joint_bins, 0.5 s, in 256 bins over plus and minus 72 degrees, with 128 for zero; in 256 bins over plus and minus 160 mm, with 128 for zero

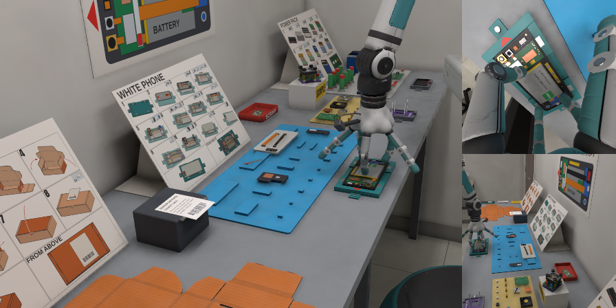R joints -29 25 134 -1 22 138, 382 175 43, 0 -1 -100, -33 -94 1, 78, tips 0 -47 147, 113 -37 129, 28 39 146, -28 38 147, -113 -37 129. Torso joints 705. Base. Camera 519 1361 576, 16 -90 -39, -99 -15 -6

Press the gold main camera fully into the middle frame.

123 130 124 128 130 133 99 128 134 128 128 128 128 125 125 128 131 123 128 128 128 128 128 128 128 128
